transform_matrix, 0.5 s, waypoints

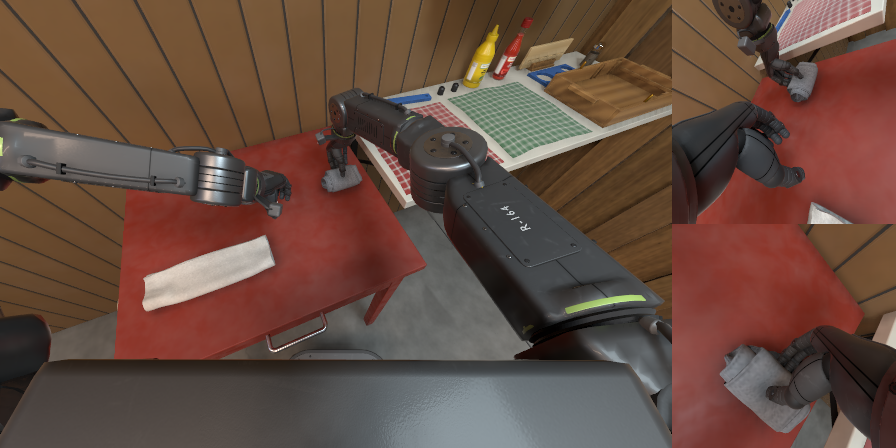R 635 -7 835, -37 -19 -91, 81 42 -42, 27, tips 12 19 105, 18 59 106, 4 59 105, -10 59 102, -23 61 92. L 450 127 914, 0 0 -100, -95 32 0, 41, tips 12 -13 105, 18 -66 105, 3 -66 105, -10 -66 102, -24 -68 91. Base. Head 0 57. Camera 124 2 1347, 54 0 -84, 0 -100 0
right matrix: -0.460 0.805 -0.374 0.635 0.888 0.418 -0.192 -0.007 0.002 -0.421 -0.907 0.835; gripper: 0.027; thumb: 0.012 0.019 0.105; index: 0.018 0.059 0.106; middle: 0.004 0.059 0.105; ring: -0.010 0.059 0.102; little: -0.023 0.061 0.092
left matrix: -0.322 -0.947 0.002 0.450 -0.947 0.322 0.003 0.127 -0.004 -0.001 -1.000 0.914; gripper: 0.041; thumb: 0.012 -0.013 0.105; index: 0.018 -0.066 0.105; middle: 0.003 -0.066 0.105; ring: -0.010 -0.066 0.102; little: -0.024 -0.068 0.091
base: 0.000 0.000 0.000
head: 0.002 0.999

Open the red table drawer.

right matrix: -0.454 0.872 -0.183 0.625 0.891 0.443 -0.099 -0.013 -0.005 -0.208 -0.978 0.874; gripper: 0.045; thumb: 0.013 0.010 0.105; index: 0.018 0.067 0.106; middle: 0.004 0.067 0.105; ring: -0.011 0.067 0.102; little: -0.023 0.069 0.092
left matrix: -0.322 -0.947 0.003 0.450 -0.947 0.322 0.004 0.126 -0.005 -0.002 -1.000 0.914; gripper: 0.040; ring: -0.010 -0.067 0.102; little: -0.023 -0.068 0.091
head: 0.003 1.000
